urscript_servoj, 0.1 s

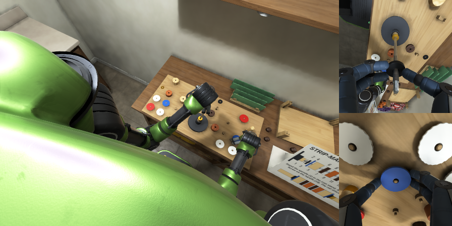R joints 9 -8 97 -17 -52 -140, 483 -291 31, 10 11 -99, -77 64 0, 55, tips 0 -36 145, 12 35 147, -12 36 147. L joints -32 4 127 -20 -91 -136, 465 2 282, 9 -24 -97, 97 26 3, 23, tips 0 20 128, 12 -20 131, -12 -21 131. Torso joints 738. Base. Camera 84 29 911, 35 20 -91, 50 -87 0
servoj([0.1520, -0.1337, 1.6939, -0.3033, -0.9015, -2.4348]) # right
rq_move(144) # right
set_thumb([0.000, -0.036, 0.145]) # right
set_index([0.012, 0.035, 0.147]) # right
set_middle([-0.012, 0.036, 0.147]) # right
servoj([-0.5533, 0.0694, 2.2201, -0.3520, -1.5944, -2.3743]) # left
rq_move(209) # left
set_thumb([0.000, 0.020, 0.128]) # left
set_index([0.012, -0.020, 0.131]) # left
set_middle([-0.012, -0.021, 0.131]) # left
set_torso([0.738])
set_base([0.000, 0.000, 0.0000])

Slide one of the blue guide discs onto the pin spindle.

servoj([0.1523, -0.1322, 1.6961, -0.3029, -0.9038, -2.4365]) # right
rq_move(178) # right
set_thumb([0.000, -0.026, 0.144]) # right
set_index([0.012, 0.030, 0.146]) # right
set_middle([-0.012, 0.030, 0.146]) # right
servoj([-0.5155, -0.0091, 2.1713, -0.2836, -1.4427, -2.3170]) # left
rq_move(238) # left
set_thumb([0.000, 0.015, 0.126]) # left
set_index([0.012, -0.016, 0.129]) # left
set_middle([-0.012, -0.016, 0.129]) # left
